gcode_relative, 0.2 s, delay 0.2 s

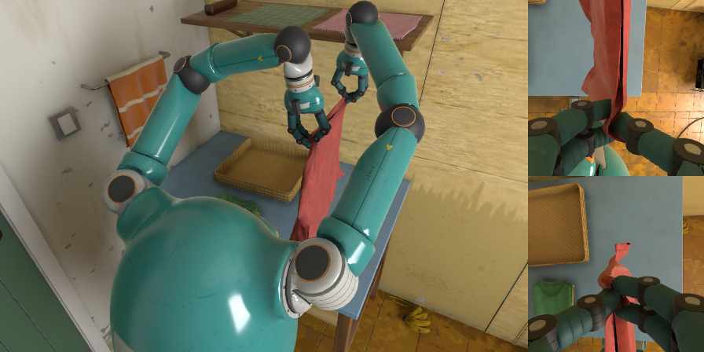R 576 -75 1281, 25 14 -96, 4 -99 -13, 0, tips 0 -5 142, 12 6 144, -12 6 144. L 320 -80 1274, 18 -14 -97, -1 -99 14, 0, tips 0 4 142, 12 -7 144, -12 -6 144. Base. Camera -355 -358 1718, 68 42 -60, 50 -87 -4

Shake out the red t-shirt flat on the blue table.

T1 G91 G1 X0.2 Y-3.8 Z-5.2
T2 G91 G1 X-0.1 Y-4.7 Z-4.7
M100 (base) 0.1 -0.4 0.0
